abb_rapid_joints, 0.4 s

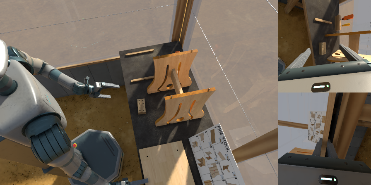R joints -11 -5 60 43 142 -66 -64, 289 -502 727, 90 -43 -1, 0 0 -100, 21. L joints 6 39 -63 124 158 58 -29, 451 111 913, 74 -27 -62, 58 -21 79, 128. Torso joints 935. Base. Camera 255 -568 2099, 25 41 -88, 80 -59 -5
T_ROB_R: MoveAbsJ [-10.6,-4.6,60.4,43.1,141.9,-66.2,-64.0], vmax, fine, tool0;
T_ROB_R: g_MoveTo 20.8;
T_ROB_L: MoveAbsJ [5.7,39.2,-63.2,123.8,158.1,58.2,-29.2], vmax, fine, tool0;
T_ROB_L: g_MoveTo 127.8;
Set_torso [935.0];
Set_base [0.0,0.0,0.0];

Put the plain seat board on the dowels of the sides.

T_ROB_R: MoveAbsJ [-13.6,-6.3,61.5,42.8,142.5,-70.7,-64.3], vmax, fine, tool0;
T_ROB_R: g_MoveTo 0.1;
T_ROB_L: MoveAbsJ [5.6,39.2,-63.2,123.7,158.0,58.1,-29.2], vmax, fine, tool0;
T_ROB_L: g_MoveTo 128.0;
Set_base [-0.2,-0.1,0.0];
